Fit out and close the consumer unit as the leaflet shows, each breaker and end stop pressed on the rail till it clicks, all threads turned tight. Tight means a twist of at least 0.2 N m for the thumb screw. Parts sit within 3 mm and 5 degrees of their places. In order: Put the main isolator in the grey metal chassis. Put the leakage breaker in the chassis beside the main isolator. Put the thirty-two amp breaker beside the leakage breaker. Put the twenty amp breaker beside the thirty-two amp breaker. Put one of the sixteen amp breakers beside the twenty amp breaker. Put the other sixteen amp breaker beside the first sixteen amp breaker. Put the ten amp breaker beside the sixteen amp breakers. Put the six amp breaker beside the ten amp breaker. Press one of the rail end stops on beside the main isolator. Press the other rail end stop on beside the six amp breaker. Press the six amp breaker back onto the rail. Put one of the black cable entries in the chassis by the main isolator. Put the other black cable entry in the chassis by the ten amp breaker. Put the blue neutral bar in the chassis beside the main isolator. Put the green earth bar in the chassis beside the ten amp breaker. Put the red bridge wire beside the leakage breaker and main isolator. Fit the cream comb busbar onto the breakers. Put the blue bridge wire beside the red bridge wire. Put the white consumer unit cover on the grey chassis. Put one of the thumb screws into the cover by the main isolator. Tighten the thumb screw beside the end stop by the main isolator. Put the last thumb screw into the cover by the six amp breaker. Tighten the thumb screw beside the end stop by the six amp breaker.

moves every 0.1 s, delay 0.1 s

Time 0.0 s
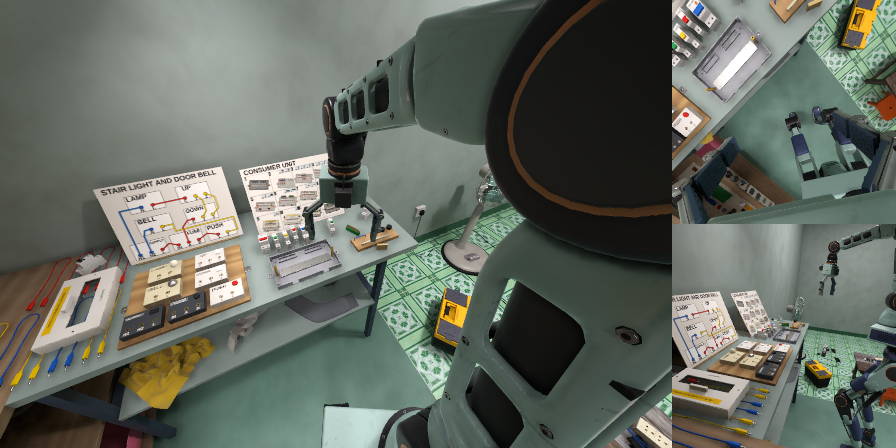C541 R504598348500600499600500493138e528504268

hold
B503501504
B512505513
B524509526
B535514539
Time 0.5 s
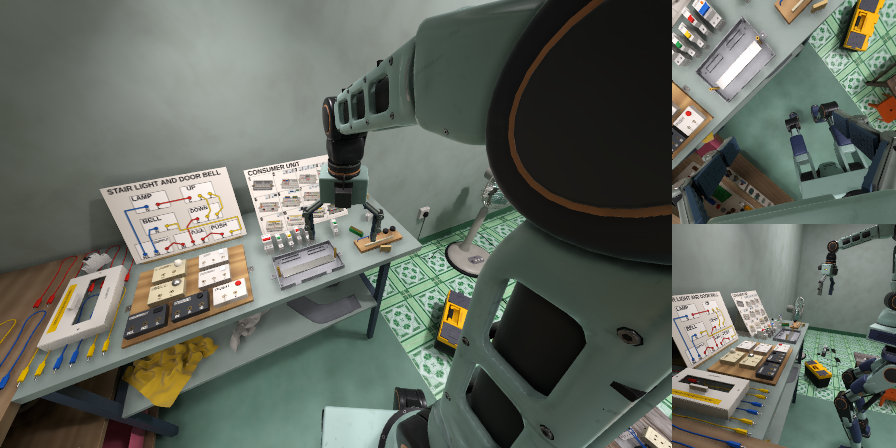C541 R504598348500600500600500493138e529504267

B544519551
B550522558
B555524564
B557526567
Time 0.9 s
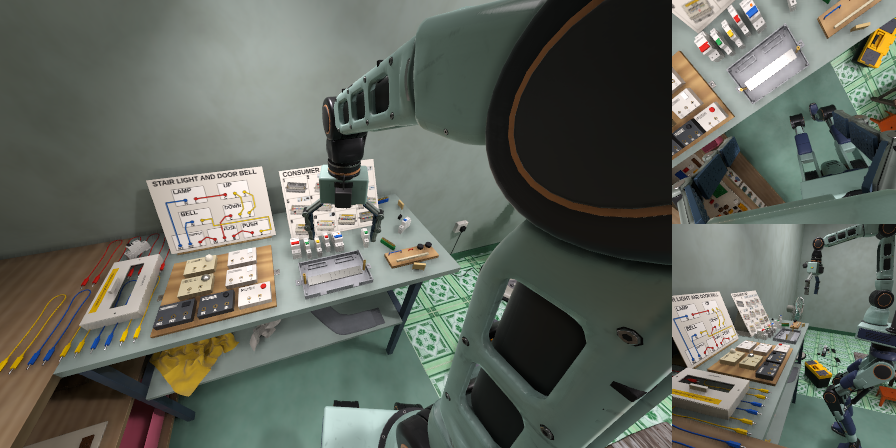C541 R504598348500600499600500493138e528504268

B556525565
B554524563
B549521557
B542518549
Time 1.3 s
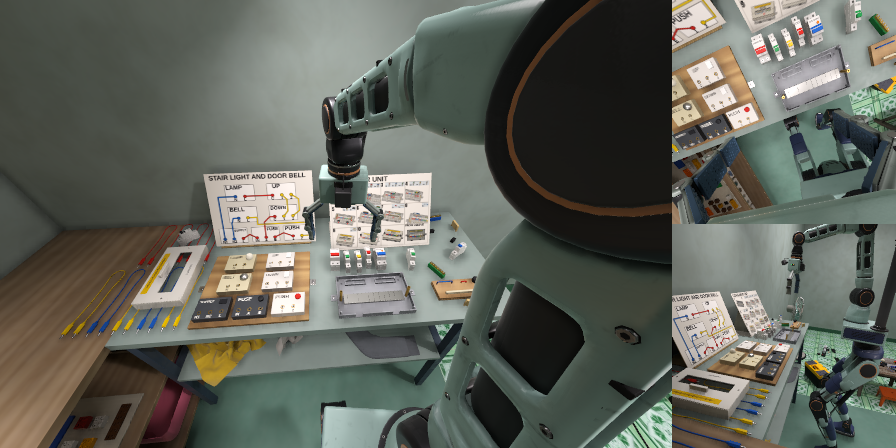C541 R504598348500600499600500493138e528504267

B533515539
B522510526
B511504513
hold
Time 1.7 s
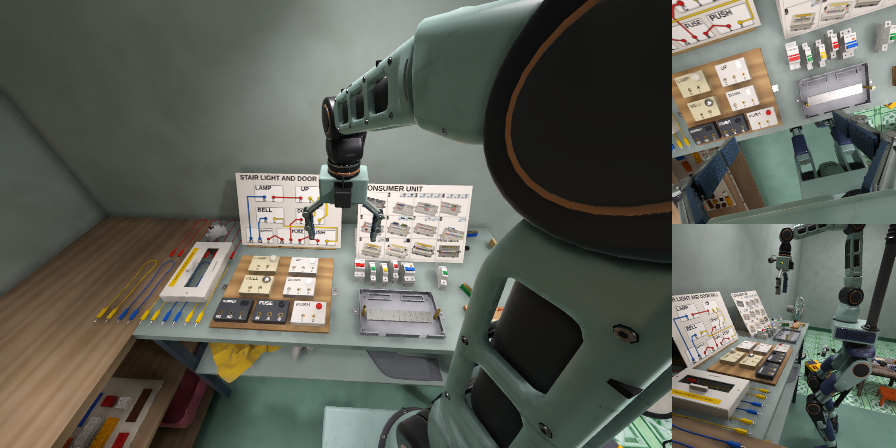C541 R504598348500600499600500493138e529504267

hold
hold
hold
R500501501500499500495
